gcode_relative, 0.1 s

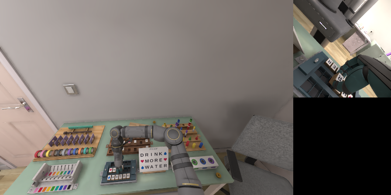R 310 276 64, 0 0 -100, -100 2 0, 17, tips 14 25 104, 18 54 105, 4 54 105. Base. Camera 29 151 723, 84 -8 -53, -9 -100 0

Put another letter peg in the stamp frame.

G91 G1 X0.0 Y1.3 Z-2.8 A0.0 B0.0 C1.0 S2.2
